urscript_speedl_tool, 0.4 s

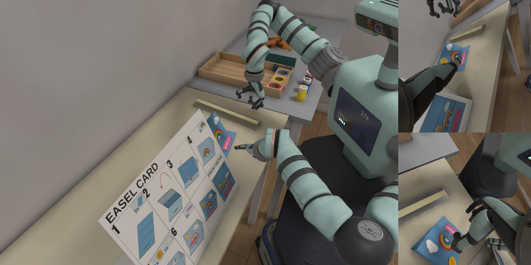R 169 575 835, -50 85 17, 80 53 -28, 35, tips 13 7 93, 13 71 94, 5 36 62. L 170 659 599, 2 100 -4, 43 -5 -90, 25, tips 46 -87 62, 23 -121 81, 3 -129 86. Base. Camera 737, 0 65 76, 100 0 0

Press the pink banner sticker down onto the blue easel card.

speedl(in_tool([-0.001, 0.000, -0.001, 0.00, 0.00, 0.00]), a=5) # right
rq_move(144) # right
set_thumb([0.000, 0.000, 0.000]) # right
set_index([0.000, 0.000, 0.000]) # right
set_middle([0.000, 0.000, 0.000]) # right
speedl(in_tool([-0.008, 0.036, -0.016, 0.00, 0.00, 0.00]), a=5) # left
rq_move(176) # left
set_thumb([0.000, 0.000, 0.000]) # left
set_index([0.000, 0.000, 0.000]) # left
set_middle([0.000, 0.000, 0.000]) # left
set_base([0.000, 0.000, 0.000])
